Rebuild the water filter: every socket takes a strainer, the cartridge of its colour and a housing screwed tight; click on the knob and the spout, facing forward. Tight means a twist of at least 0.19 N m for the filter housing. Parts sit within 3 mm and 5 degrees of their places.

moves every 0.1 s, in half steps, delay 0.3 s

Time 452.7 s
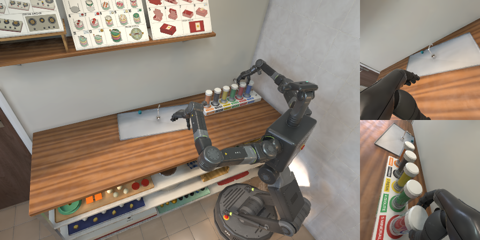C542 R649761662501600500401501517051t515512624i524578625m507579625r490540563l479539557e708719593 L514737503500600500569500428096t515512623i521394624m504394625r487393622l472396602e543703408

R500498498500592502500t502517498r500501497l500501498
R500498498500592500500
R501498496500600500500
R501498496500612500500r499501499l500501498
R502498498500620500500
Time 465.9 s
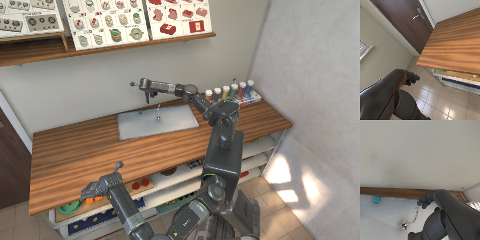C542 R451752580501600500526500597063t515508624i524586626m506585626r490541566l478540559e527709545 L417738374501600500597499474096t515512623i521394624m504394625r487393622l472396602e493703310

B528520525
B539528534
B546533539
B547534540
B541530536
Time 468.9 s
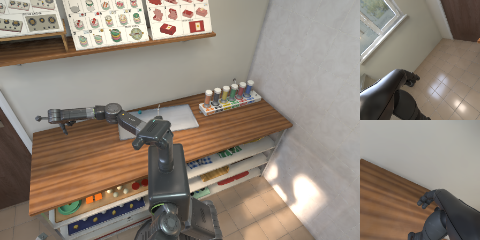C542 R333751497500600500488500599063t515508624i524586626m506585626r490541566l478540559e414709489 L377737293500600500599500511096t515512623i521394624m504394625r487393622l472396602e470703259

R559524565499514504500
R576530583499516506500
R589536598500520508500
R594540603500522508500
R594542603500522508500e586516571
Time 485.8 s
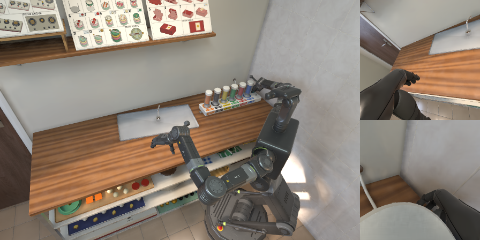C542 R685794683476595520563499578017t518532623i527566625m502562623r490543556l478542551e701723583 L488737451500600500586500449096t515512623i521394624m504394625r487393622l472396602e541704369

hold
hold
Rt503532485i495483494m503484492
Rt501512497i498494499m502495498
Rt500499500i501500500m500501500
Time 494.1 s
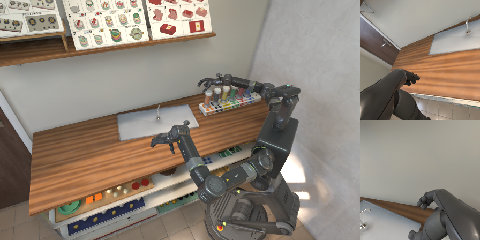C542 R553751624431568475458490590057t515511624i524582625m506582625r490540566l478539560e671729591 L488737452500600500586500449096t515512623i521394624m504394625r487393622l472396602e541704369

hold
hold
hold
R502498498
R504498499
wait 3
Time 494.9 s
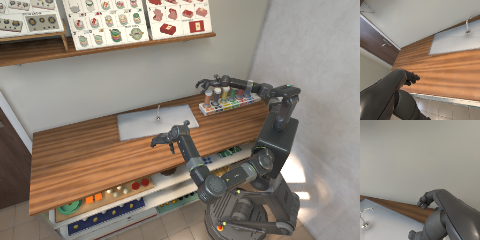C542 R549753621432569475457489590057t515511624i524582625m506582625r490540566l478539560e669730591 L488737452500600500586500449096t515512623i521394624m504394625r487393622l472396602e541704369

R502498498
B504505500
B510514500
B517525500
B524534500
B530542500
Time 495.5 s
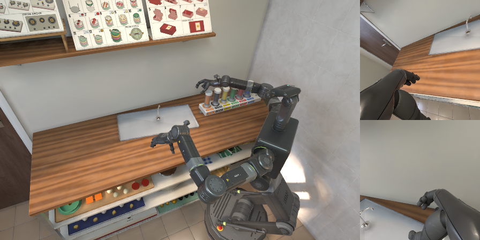C542 R549753622432569475457489590057t515511624i524582625m506582625r490540566l478539560e668730591 L488737452500600500586500449096t515512623i521394624m504394625r487393622l472396602e541704368

B534548500
B536552500
B538554500
B537553500
B536551501
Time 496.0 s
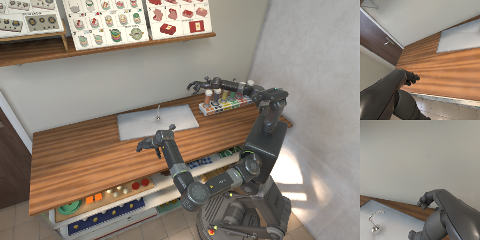C542 R528753612431568475457489590057t515511624i524582625m506582625r490540566l478539560e647730582 L466737442500600500586500449096t515512623i521394624m504394625r487393622l472396602e520704359

B533547501
B529541500
B523532500
B517524500
B509513500
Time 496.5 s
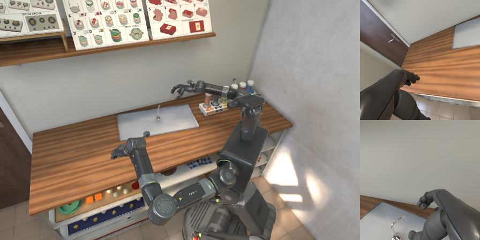C542 R497753598432569475457489590057t515511624i524582625m506582625r490540566l478539560e617730568 L435738428500600500586500449096t515512623i521394624m504394625r487393622l472396602e489704345

hold
hold
hold
hold
hold
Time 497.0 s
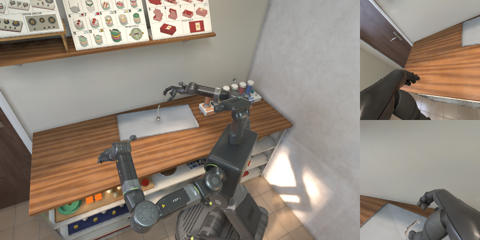C542 R485753592432569475457489590057t515511624i524582625m506582625r490540566l478539560e605730562 L423738423501600500586499449096t515512623i521394624m504394625r487393622l472396602e478704340

hold
hold
hold
hold
R502520498
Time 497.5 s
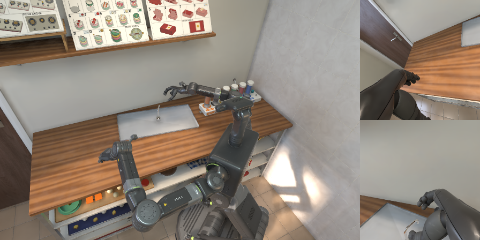C542 R485753593432569475457489590057t515511624i524582625m506582625r490540566l478539560e605730563 L424738423500600500586500449096t515512623i521394624m504394625r487393622l472396602e478704340

R498544498
R497576495
R497598495
R499618496
R499624496
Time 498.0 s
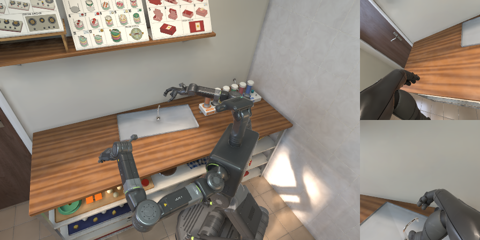C542 R485757593432569475457489590057t515511624i524582625m506582625r490540566l478539560e605731562 L424737423500600500586500449096t515512623i521394624m504394625r487393622l472396602e478704340

R499618494
R499602494e482542488
R499574496
R500552498
R500524498
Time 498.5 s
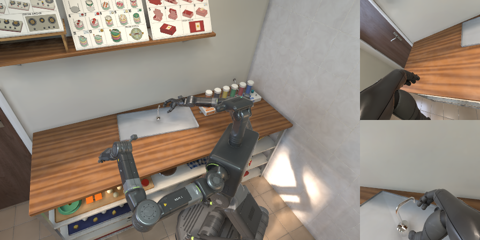C542 R484785592432569475457489589057t515511624i524582625m506582625r490540566l478539560e602742560 L424737423500600500586500449096t515512623i521394624m504394625r487393622l472396602e478704340

R502508498
hold
hold
R487502495500498500500
R471508491500494500500
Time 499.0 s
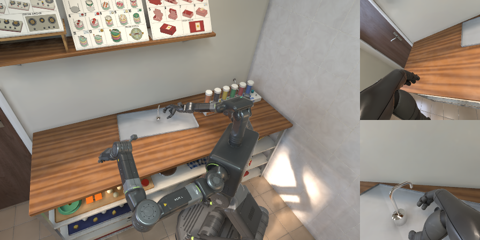C542 R484797591431568475457489590057t515511624i524582625m506582625r490540566l478539560e600748558 L424737423500600500586500449096t515512623i521394624m504394625r487393622l472396602e478704340

R460512487500492500500
R460512487500492500500
R464512488
R472508489
R476506488
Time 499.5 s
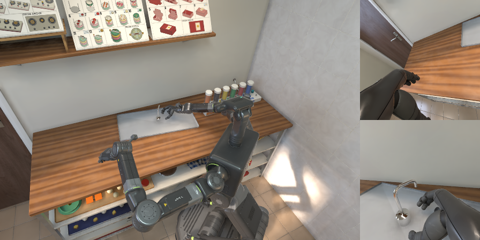C542 R479799590432569473454489588057t515511624i524582625m506582625r490540566l478539560e595747558 L424737423500600500586500449096t515512623i521394624m504394625r487393622l472396602e478704340

R478508489
R477508491
R481508492
R487502493
hold
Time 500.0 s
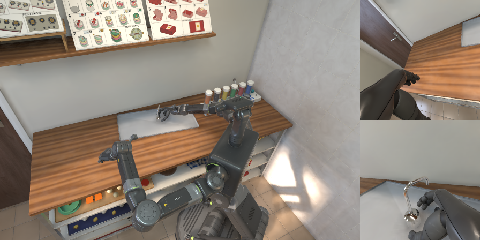C542 R472802587433568471452490587057t515511624i524582625m506582625r490540566l478539560e587749556 L424737423500600500586500449096t515512623i521394624m504394625r487393622l472396602e478704340

hold
hold
Rt500506500i500495500m500495500
hold
Ri500495500m500495500
Rt500504500i500495500m500495500
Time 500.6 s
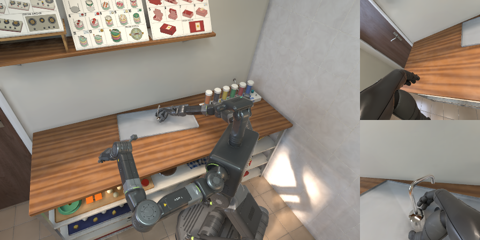C542 R469803586433569471452490587057t515511624i524582625m506582625r490540566l478539560e584750555 L424737423500600500586500449096t515512623i521394624m504394625r487393622l472396602e478704340

Rt500504500m500495500
Ri500495500m500495500
Rt500503500i500496500m500495500
Rt500503500i500496500m500495500
Rt500504500i500501500m500495500
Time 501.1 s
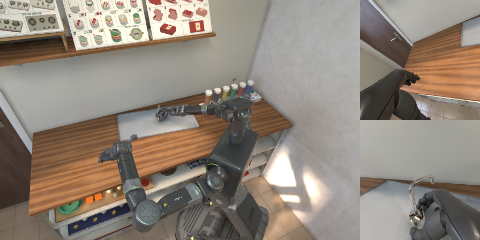C542 R469803586433569471452490587041t515518624i524574625m506574625r490540566l478539560e584750555 L424737423500600500586500449096t515512623i521394624m504394625r487393622l472396602e478704340

Rt500501500i500499500m500499500
Rt501510498i499495499m500496498r500500499l500500499
Rt501519496i499490498m500492497r500500497l501500497
Rt502525493i499488497m500488495
Rr500500497l501501497
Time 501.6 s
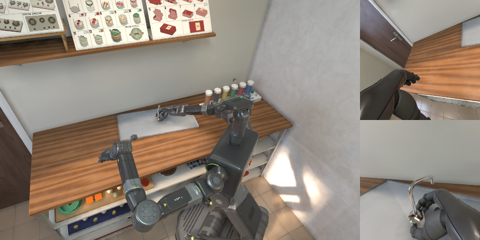C542 R469803586433569471452490587035t515521624i524571625m506569626r490540566l478539560e584750555 L424737423500600500586500449096t515512623i521394624m504394625r487393622l472396602e478704340

R501490496500504500500t502524493i499487497m499487496r500500497l501500497
R501478494500514500500r500500497l500500498
R502470492500530500500i498487497r500500497l500500498
R501468494500546500500
R501472494502558500500r500501497l500501498
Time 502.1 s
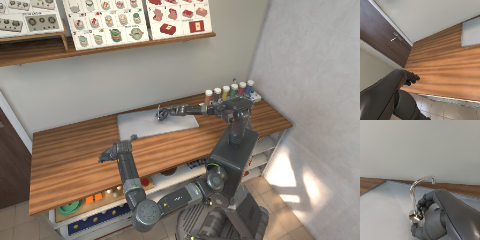C542 R469802585433569473454490588031t515523624i524570625m506568625r490540561l479539555e585751555 L424737423500600500586500449096t515512623i521394624m504394625r487393622l472396602e478704340

R499480494502566500500e465554457
R500488492502570502500e445544455
R498494489502572502500r499501499l500501498e427534451
R498498489500570500500
R496502489500570500500
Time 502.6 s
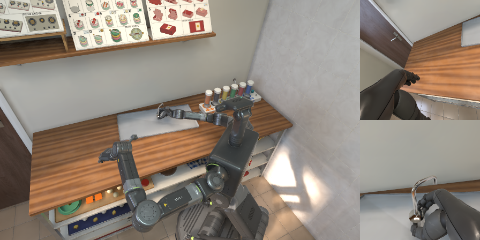C542 R469797585428569504495490599031t515523624i524570625m505567625r491541557l479540553e584765547 L424737423500600500586500449096t515512623i521394624m504394625r487393622l472396602e478704340

R494508488500566500500r500502499
R494512488500560500500
R496512491500550498500
R497510493500536498500
R499506496500522498500
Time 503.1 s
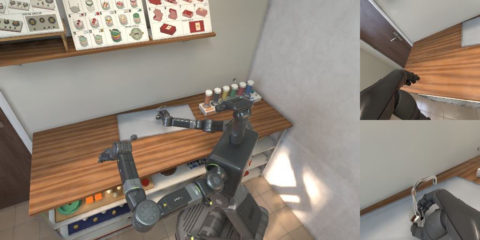C542 R469798585441568543551490586031t515523624i524570625m505567625r490542556l478541551e564771534 L424737423500600500586500449096t515512623i521394624m504394625r487393622l472396602e478704340

R502502498500510500500
hold
hold
hold
hold
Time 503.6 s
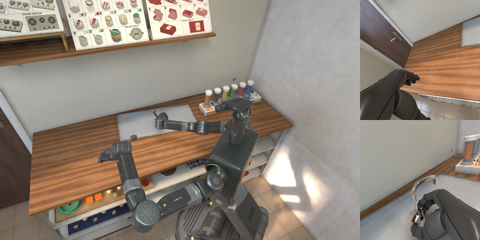C542 R468800584453569555569489572031t515523624i524570625m505567625r490543556l478541551e550767525 L424738423500600500586500449096t515512623i521394624m504394625r487393622l472396602e478704340

hold
R502498502
hold
R502498502
Rt501524493m501489496
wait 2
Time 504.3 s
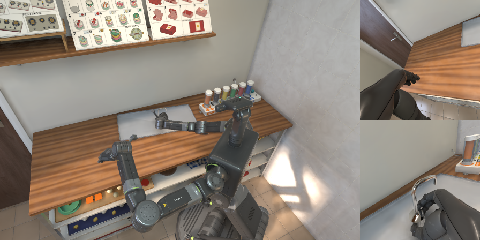C542 R468800584453569555569489572031t515523624i524570625m505567625r490543556l478541551e550767525 L424737423500600500586500449096t515512623i521394624m504394625r487393622l472396602e478704340

R504504501497500497500
R504512501491500494500
R503514503490500491500
R503512503490500491500
R503508503
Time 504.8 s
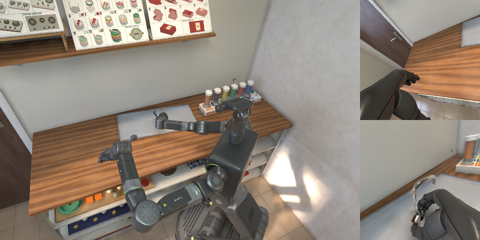C542 R468800584453569555569489572031t515523624i524570625m506568625r490543556l478541551e550767524 L424738423500600500586500449096t515512623i521394624m504394625r487393622l472396602e478704340

hold
hold
hold
Rt501519495i499490498m499491497
Rt500506499i499497499m500497499
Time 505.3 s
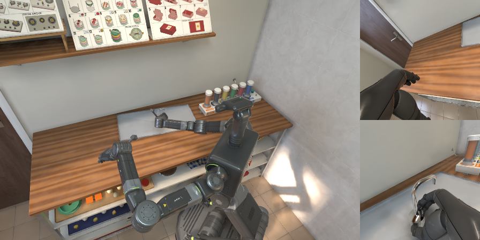C542 R468803585457575551568490573031t515523624i524570625m507568625r490543556l478541551e548765524 L424737423500600500586500449096t515512623i521394624m504394625r487393622l472396602e478704340

Rt500499500i500501500m500501500
Rt500499500i500501500
Rt500499500i500502500m500502500
Rt500498500i500502500m500502500
Rt500495500i500505500m500508500r500499501l500499501
Rt500490500i500510500m500512500r500499502l501498503
Rt500492500r500498506l501498505
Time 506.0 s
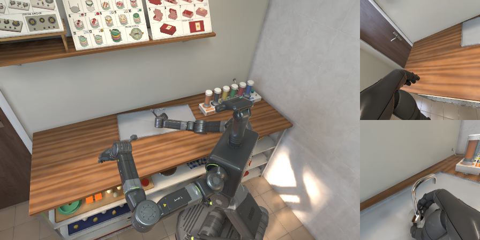C542 R468804585457575550568490573036t515520624i524572625m506570625r490543556l478541551e548765524 L424738423500600500586500449096t515512623i521394624m504394625r487393622l472396602e478704340

Rr500499504
Rt500499500
Rr500498503l500501503
R502498498r500498503
R510494490r500499503l500500503
